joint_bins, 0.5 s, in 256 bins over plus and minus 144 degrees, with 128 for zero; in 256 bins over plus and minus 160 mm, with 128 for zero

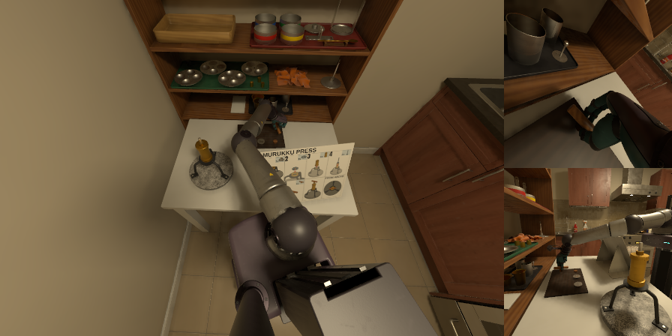R joints -6 97 -75 41 50 53 63, 711 -272 36, -1 0 -100, 12 -99 0, 14, tips 15 31 124, 23 61 125, 6 59 125, -10 40 62, -21 39 56. Torso joints 725. Base. Camera 9 132 835, 49 -16 -86, -31 -95 0

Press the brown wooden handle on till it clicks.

124 123 129 135 128 126 121 0 128 128 128 128 128 128 128 128 128 128 129 125 127 129 126 128 128 128 128
